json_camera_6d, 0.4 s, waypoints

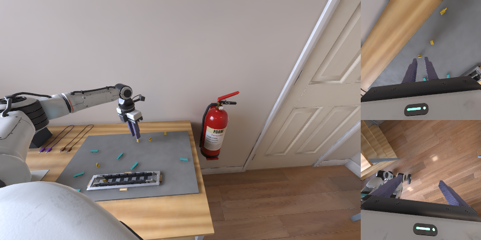R 463 245 119, 0 80 60, 85 32 -42, 128. L -248 83 710, 1 80 60, 83 32 -45, 26. Base. Head 31 37. Camera 561, 0 -80 -60
{"right": {"position": [0.463, 0.245, 0.119], "rotation": [0.523, -0.515, 0.679, 0.852, 0.315, -0.417], "gripper": 0.128}, "left": {"position": [-0.248, 0.083, 0.710], "rotation": [0.552, -0.501, 0.666, 0.834, 0.324, -0.447], "gripper": 0.026}, "base": [0.000, 0.000, 0.000], "head": [0.548, 0.648]}

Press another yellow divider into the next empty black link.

{"right": {"position": [0.463, 0.245, 0.119], "rotation": [0.523, -0.515, 0.679, 0.852, 0.315, -0.417], "gripper": 0.128}, "left": {"position": [-0.248, 0.084, 0.717], "rotation": [0.553, -0.507, 0.660, 0.833, 0.333, -0.442], "gripper": 0.026}, "base": [0.000, 0.000, 0.000], "head": [0.547, 0.648]}
